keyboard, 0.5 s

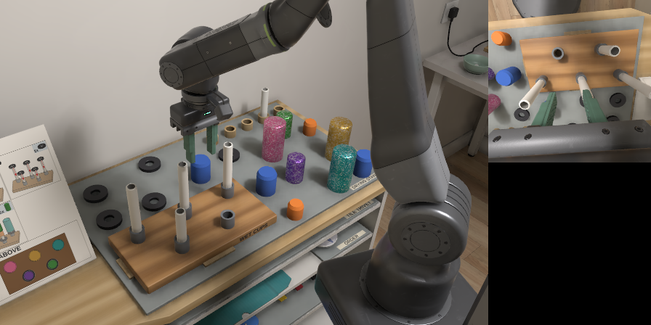R -67 628 835, 0 100 0, -78 0 -63, 41. Base. Camera 839, 2 62 79, 100 -3 0

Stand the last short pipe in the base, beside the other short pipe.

> d39 f4 w111
